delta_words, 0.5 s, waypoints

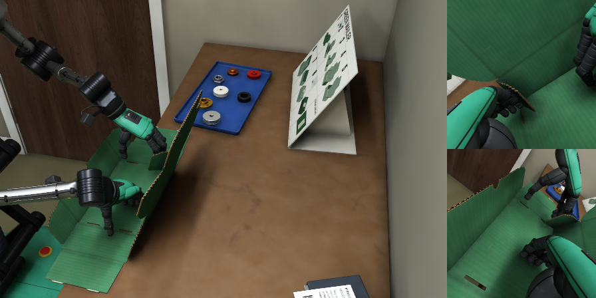R -253 860 795, 1 100 1, 25 -1 97, 82, tips 15 -4 124, 21 94 125, 3 93 124, -12 95 122, -28 96 107. L -220 831 977, -1 100 -1, -98 0 19, 79, tips 15 0 124, 21 -94 125, 4 -94 125, -12 -94 121, -28 -96 107. Base. Camera 1656, 0 64 77, 100 0 0

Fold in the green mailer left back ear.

R left 3 down 11 near 2 tipnear 1 tipleft 1 close 3t499503500i500500500m501501501r500500500l500501500 L right 35 near 40 tipaway 1 open 1t500500500i501500501m500500500r500500500l500500500
